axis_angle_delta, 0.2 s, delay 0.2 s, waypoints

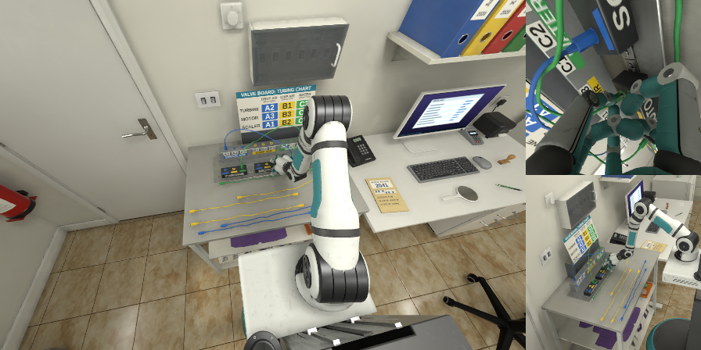R 688 -45 906, 81 13 -58, -22 97 -9, 15, tips 0 -6 145, 26 -8 108, 16 21 108, -7 11 145, 20 7 93. Base. Camera 15 172 1732, 58 -12 -81, -20 -98 0

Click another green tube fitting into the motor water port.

position: 0.0 0.0 -0.1; rotation: -0.86 0.31 0.42 0.3; gripper: 1.2; thumb: 0.0 1.8 -1.4; index: 0.0 0.0 0.0; middle: 0.0 0.0 0.1; ring: 0.9 -1.4 -1.0; little: 0.0 0.0 0.1
base: 0.0 0.0 0.0
